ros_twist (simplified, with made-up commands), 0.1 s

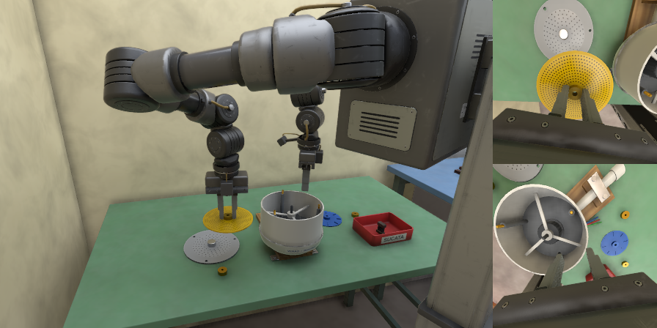R 352 -13 205, 0 0 -100, 62 -78 0, 42. L 393 262 177, 0 0 -100, -58 -81 0, 23. Base. Camera -210 676 596, 73 -58 -35, -62 -78 0

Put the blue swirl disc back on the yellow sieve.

right_twist: {linear: {x: 0.035, y: -0.222, z: -0.057}, angular: {x: 0.02, y: -0.02, z: 0.72}}
right_gripper: {position: 0.042}
left_twist: {linear: {x: -0.052, y: -0.210, z: 0.065}, angular: {x: 0.01, y: -0.02, z: 0.74}}
left_gripper: {position: 0.000}
cmd_vel: {linear: {x: 0.000, y: 0.000}, angular: {z: 0.00}}
